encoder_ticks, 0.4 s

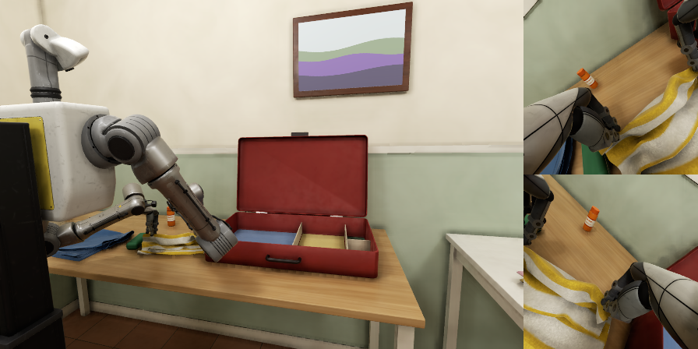R joints 23 26 -43 110 12 -76 38, 593 -102 71, 1 0 -100, 95 31 1, 0, tips 18 49 132, 26 55 136, 6 60 135, -11 51 131. L joints 15 13 -43 112 -12 -94 58, 542 100 71, 0 0 -100, -98 -21 0, 0, tips 17 -42 134, 25 -53 135, 9 -53 135, -11 -51 131. Torso joints 815. Base. Camera -506 -756 509, 95 29 -14, 29 -96 -2
2308,2339,1555,3302,2187,1187,2484,0,18,49,132,26,55,136,6,60,135,-11,51,131,2223,2201,1559,3326,1916,973,2711,0,17,-42,134,25,-53,135,9,-53,135,-11,-51,131,815,0,0,2048

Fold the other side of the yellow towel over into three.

2321,2333,1556,3280,2193,1195,2480,0,22,79,116,19,33,125,6,50,129,-11,51,131,2228,2204,1562,3315,1922,982,2712,0,22,-78,115,19,-31,124,5,-41,128,-11,-52,131,815,0,0,2048
